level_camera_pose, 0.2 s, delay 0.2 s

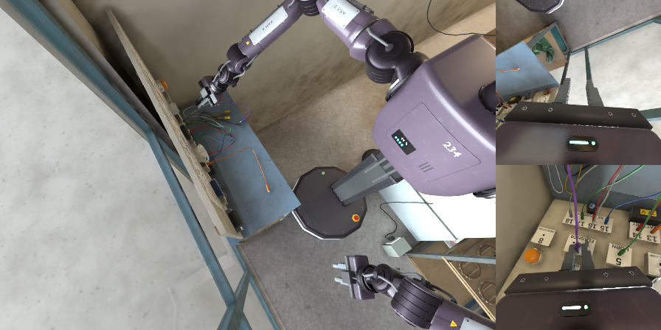R -241 860 569, -68 73 -9, 48 35 -81, 11. L 260 841 -92, -29 96 -1, 3 0 -100, 30. Base. Camera 1125, -4 95 32, 100 4 0
R440715392432573491548535419011 L565710227471596499503500400030 B500500500

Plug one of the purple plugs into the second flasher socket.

R430726395432573495546538420000
